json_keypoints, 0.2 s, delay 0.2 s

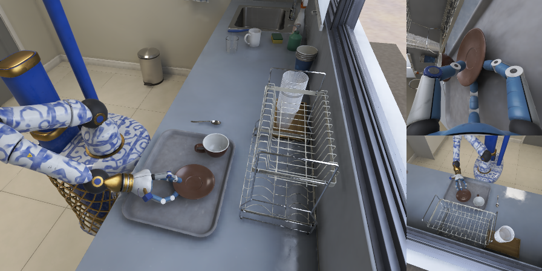R 430 -147 936, 78 45 -44, -42 -15 -90, 44, tips 0 -27 147, 24 14 146, -31 17 147. Camera 671 -597 1660, -20 68 -70, 97 26 -3
{"arm": {"points": [336.1, -200.7, 988.9, 443.0, -142.3, 965.0, 416.5, -151.8, 908.0], "thumb": [0.0, -26.6, 146.6], "index": [24.1, 13.6, 146.4], "middle": [-30.7, 17.0, 146.7]}}

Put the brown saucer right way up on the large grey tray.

{"arm": {"points": [334.4, -202.3, 988.7, 440.3, -144.2, 962.6, 415.8, -152.9, 910.0], "thumb": [0.0, -26.7, 146.6], "index": [23.7, 13.2, 146.2], "middle": [-25.2, 13.4, 146.8]}}
